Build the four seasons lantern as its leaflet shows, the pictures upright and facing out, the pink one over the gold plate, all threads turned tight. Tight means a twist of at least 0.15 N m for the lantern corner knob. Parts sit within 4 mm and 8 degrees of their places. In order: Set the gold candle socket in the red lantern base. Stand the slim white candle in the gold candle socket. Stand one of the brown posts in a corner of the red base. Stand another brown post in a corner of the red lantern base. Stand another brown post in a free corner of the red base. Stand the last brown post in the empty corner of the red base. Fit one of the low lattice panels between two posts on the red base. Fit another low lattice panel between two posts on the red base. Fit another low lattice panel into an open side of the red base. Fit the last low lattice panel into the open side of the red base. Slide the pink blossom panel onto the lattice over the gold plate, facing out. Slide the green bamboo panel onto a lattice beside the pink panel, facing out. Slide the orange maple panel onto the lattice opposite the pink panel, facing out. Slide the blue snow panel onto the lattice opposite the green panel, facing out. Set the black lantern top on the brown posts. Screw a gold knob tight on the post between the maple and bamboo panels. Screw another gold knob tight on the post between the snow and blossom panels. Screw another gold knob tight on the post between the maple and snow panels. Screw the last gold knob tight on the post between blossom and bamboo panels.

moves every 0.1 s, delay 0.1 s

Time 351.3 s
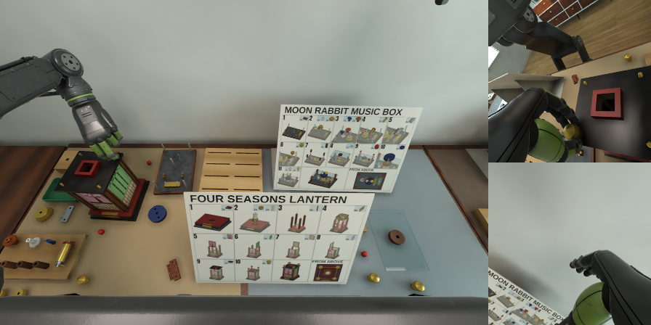C555 R572525362500600499500501600096t515488623i521606624m504606625r487607622l472604602e611521289 L405614344502600500450502587019t515471625i524437626m506436625r490457556l478458551e389549296 E500555

Lt500504500i500496500m500496500
L500499499500499501500t500509500i500490500m500491500r500501502l500501501
L500499499500498501500t500507500i500492500m500494500r500502506l501502505
L501499499500484500500t500504500r500501504l500501503e495499495
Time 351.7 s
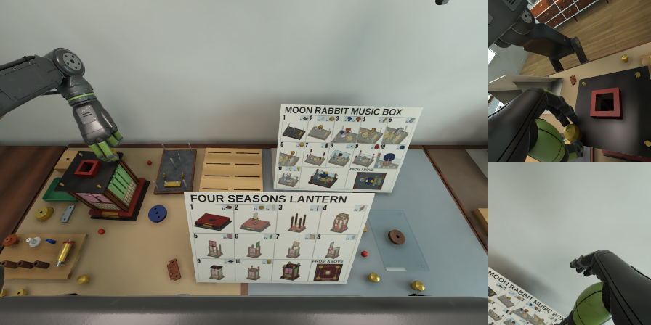C555 R572525362500600499500501600096t515488623i521606624m504606625r487607622l472604602e611521289 L405614344501600499449501586036t515479625i524428626m506428625r490458558l478459553e389549297 E500555

L500499499500464500500i500499500r500503504l501501505
L499499498500452500500r500502504l500501504
L499499497501449500500e472498466
L500499498501448499500r500500502
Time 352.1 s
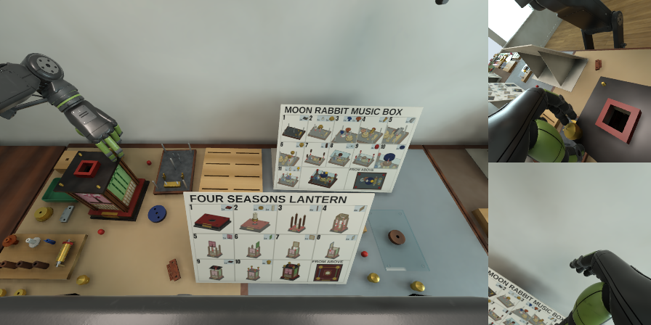C555 R572525362500600499500501600096t515488623i521606624m504606625r487607622l472604602e611521289 L405614344500600500409500541037t514480625i524427626m506428625r490461564l478461558e380549286 E500555

L501498499501448499500r500500502l501500501
L501498499501448499500
L501498499501448499500r500499501
L501498499501451499500r500499501
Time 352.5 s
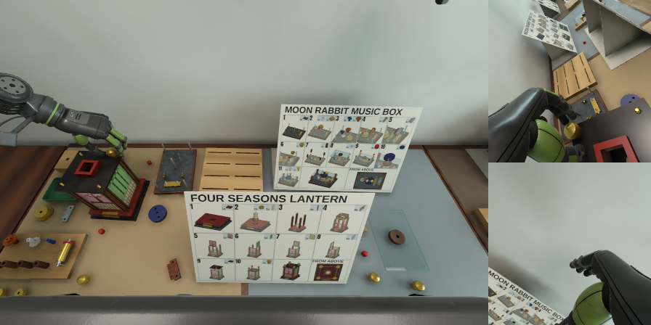C555 R572525362500600499500501600096t515488623i521606624m504606625r487607622l472604602e611521290 L405614344500600501406500466037t514480625i524427626m506428625r490460566l479461559e370548267 E500555

L501498499501457499500
L501498499501464500500
L501498499500478500500
L502499499500492499500
